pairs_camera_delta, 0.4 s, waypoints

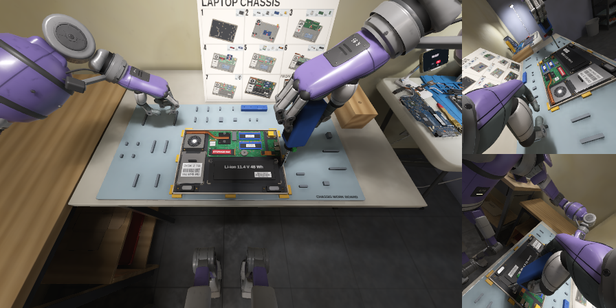R 135 -59 294, 0 50 86, -99 12 -6, 38, tips 16 19 125, 20 71 126, 4 72 125, -13 70 122. L -200 -120 464, 0 50 87, -99 15 -9, 4, tips 17 -33 107, 18 -61 108, 7 -43 74, -10 -40 66. Base. Head 0 60. Camera 422, 0 -50 -87

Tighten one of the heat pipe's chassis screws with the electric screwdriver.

R: position x=-20 y=-16 z=+0 rotation rx=+0.5 ry=+0.7 rz=+1.4 grip=-17 thumb thumb_x=+2 thumb_y=+40 thumb_z=-15 index index_x=-1 index_y=-22 index_z=-7 middle middle_x=+0 middle_y=-12 middle_z=-4 ring ring_x=+1 ring_y=-6 ring_z=-2 | L: position x=+0 y=+0 z=+0 grip=+1 thumb thumb_x=+0 thumb_y=+0 thumb_z=+0 index index_x=+0 index_y=+0 index_z=+0 middle middle_x=+0 middle_y=+0 middle_z=+0 ring ring_x=+0 ring_y=+0 ring_z=+0 | base forward=+0 left=+0 turn_left=+0.0 | head pan=-0.1 tilt=+0.0
